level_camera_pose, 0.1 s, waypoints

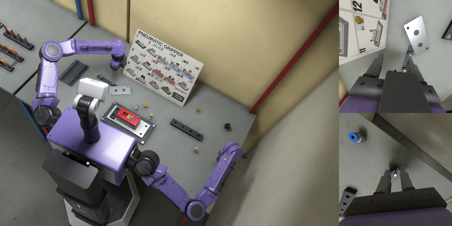R 482 1513 488, 0 100 0, 25 0 -97, 28. L -102 1463 1007, 0 100 0, -50 0 -87, 66. Base. Camera 1547, 12 88 45, 99 -13 0
R621878372500600500525500403028 L474866502500600500450500413066 B500500500

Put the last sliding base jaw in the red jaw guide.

R621878372500600500525500403000 L475866502500600500451500413066
